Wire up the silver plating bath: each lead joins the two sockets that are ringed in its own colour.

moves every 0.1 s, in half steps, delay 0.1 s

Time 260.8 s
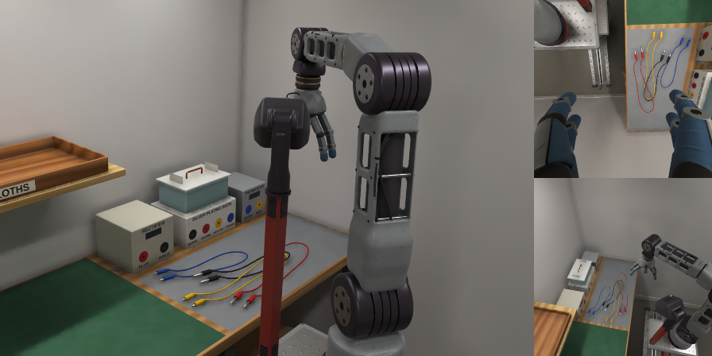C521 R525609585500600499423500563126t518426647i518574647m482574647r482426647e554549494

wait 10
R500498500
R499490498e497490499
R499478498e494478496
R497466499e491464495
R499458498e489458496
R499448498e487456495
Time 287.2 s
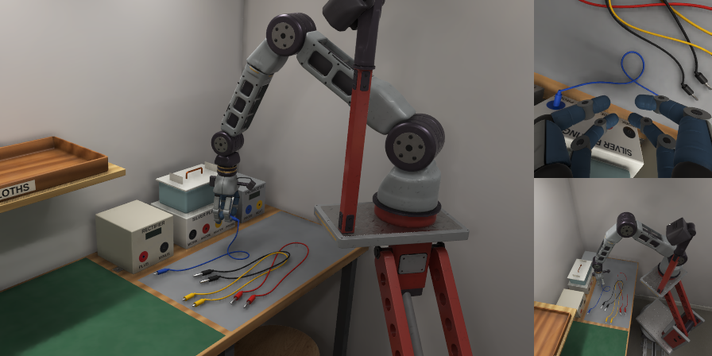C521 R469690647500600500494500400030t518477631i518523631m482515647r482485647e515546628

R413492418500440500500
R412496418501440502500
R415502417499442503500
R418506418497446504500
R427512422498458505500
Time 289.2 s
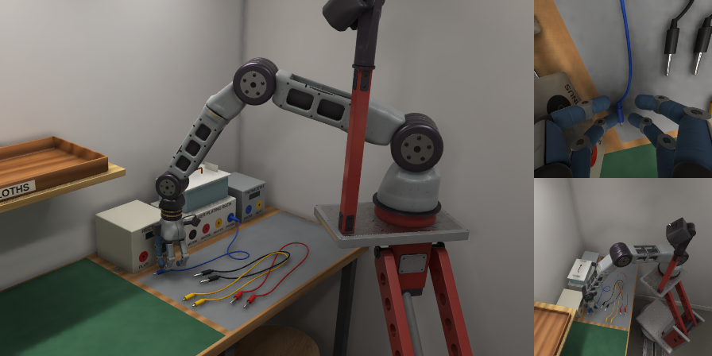C521 R437715616497600498555500417030t518477631i518523631m482515647r482485647e495575607

R495524504
R496522502
R497520504
Rm500498502
Rm500497502r500500502
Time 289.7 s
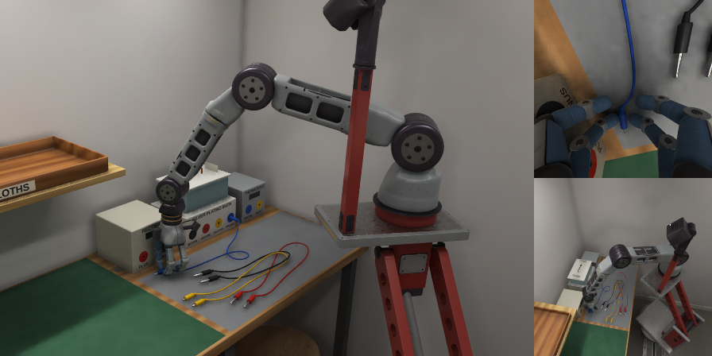C521 R437716616495600498555501417029t518478631i518523631m482516646r482486646e494576608

Rm500493502r500499503
Rm500491501r500509499
Rm500481492r500518491
Rr500518491
R496520502r500514492
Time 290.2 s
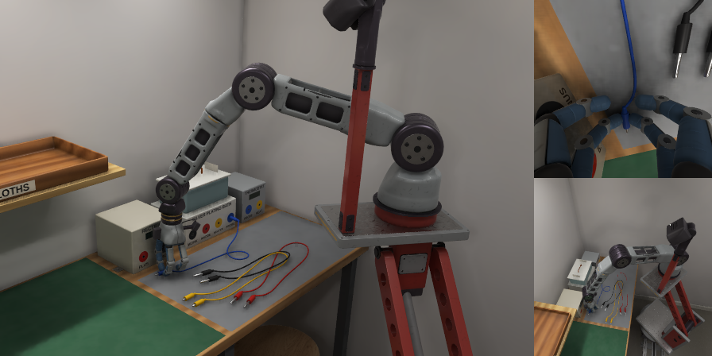C521 R437716616496600497556499417029t518477631i518523631m482516644r482493644e494577608

Rr500513493
hold
hold
hold
hold
hold
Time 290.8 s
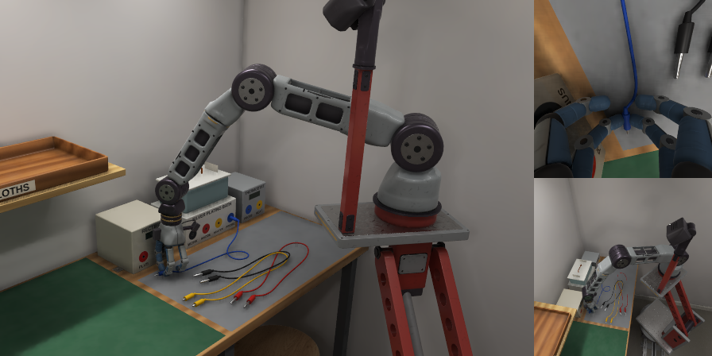C521 R437717616496600496556499417030t518477631i518523631m482516644r482494643e494577608

R498506501
R502494499
R504480500
R512464501
R527442505502504499500r500514493
R545428511503508496500m500483492r500515493
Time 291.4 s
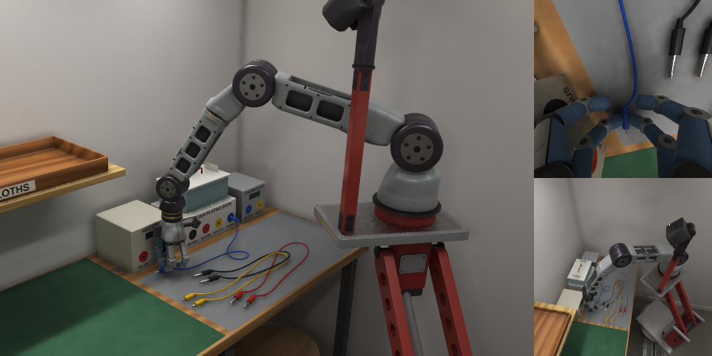C521 R440710616497600498555500416030t518477631i518523631m482514645r482493644e496569608

R572426525502516495500
R594438539504526494500
R606456553502538495500m500483492
R603470561501544497500
R601482571499548498500
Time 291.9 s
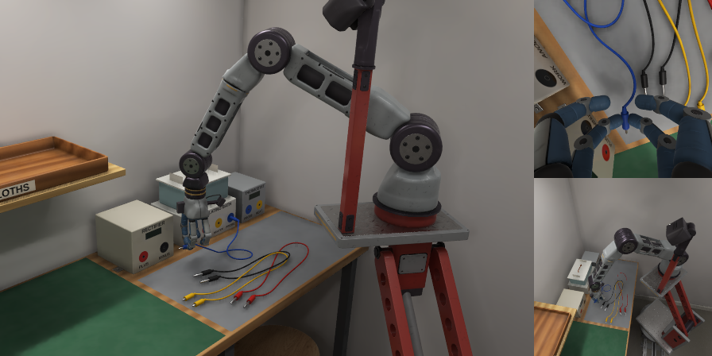C521 R460696625499600500535500406030t518477631i518523631m482514645r482492644e507549615

R598486575499548498500
R593492582499548498500
R588494584499548498500
R585500588500550500500
R582502591502550499500
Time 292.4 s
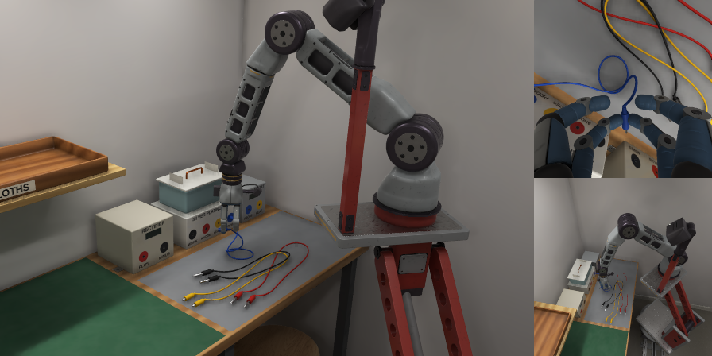C521 R486693648500600499488499401030t518477631i518523631m482514645r482492644e518543631

R578506593502548499500
R575510595499548498500
R570514599499548498500
R563520603502548499500
R553530605504542505500
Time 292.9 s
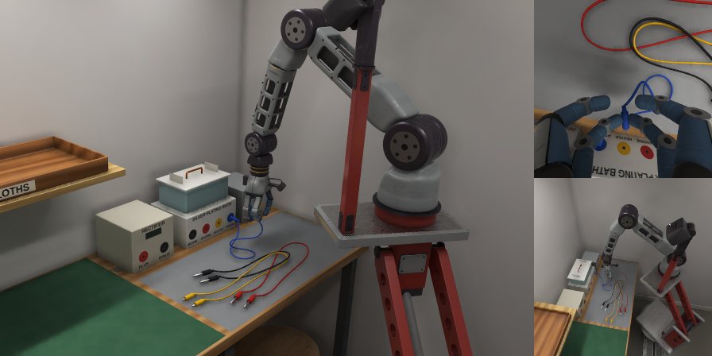C521 R503695670500600499451499413030t518477631i518523631m482514645r482492644e530545650

R543540606505534506500
R526542599506522508500
R505542584507512505500
R489532561
R480522541
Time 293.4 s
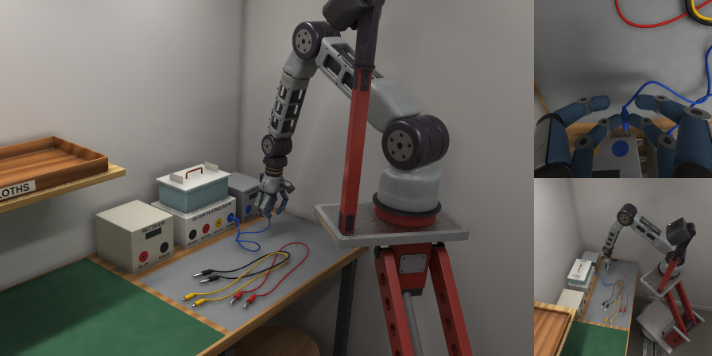C521 R509706696495600504433500426030t518477631i518523631m482514645r482492644e536556664

R485510520
hold
R500500500
hold
R498500501
R489496505501500502500
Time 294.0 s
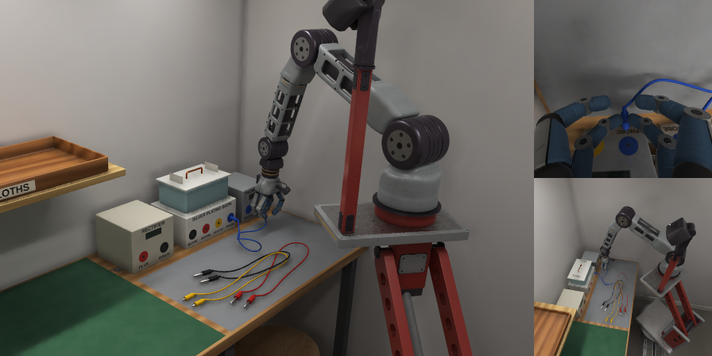C521 R508707698495600504433500426030t518477631i518523631m482514645r482492644e535558665

R481492511
R480492514
R484496512
R488500508
R490500507500498500500
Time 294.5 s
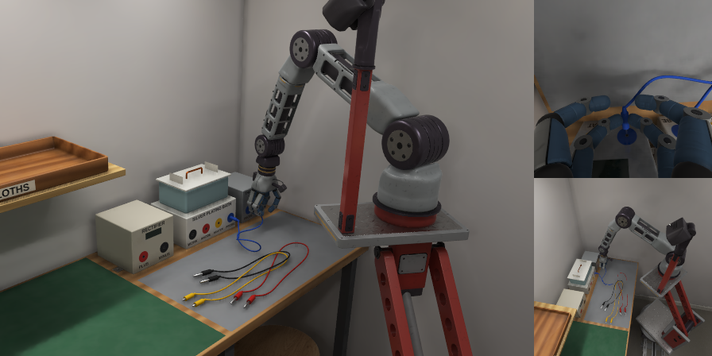C521 R504706701494600505433500426030t518477631i518523631m482514645r482492644e534559665

R494500510500488500500
R494500512500484500500
R493500503500506500500
R489498496500528500500
R494498501502508499500
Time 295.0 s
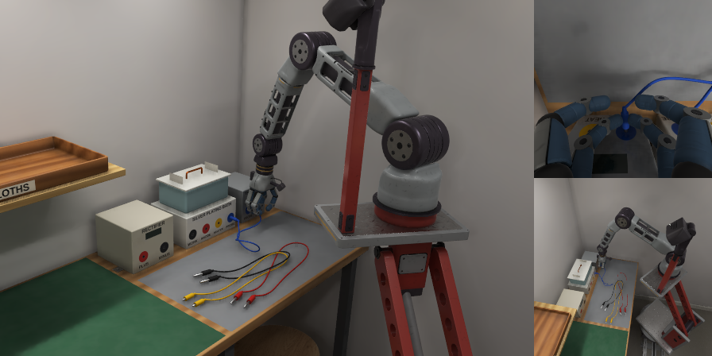C521 R501706702495600504431500428030t518477631i518523631m482514645r482492644e534560665

R501500511502478499500
R498500505501494502500
R491498495501524502500
R492498497500518500500
R498500505500494500500
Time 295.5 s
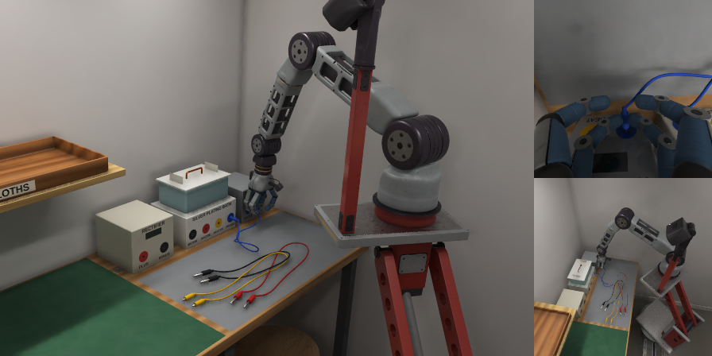C521 R501706702495600505429500430030t518477631i518523631m482513645r482492644e533560664

R500500509500486500500
hold
hold
hold
Rm500506500r500490499
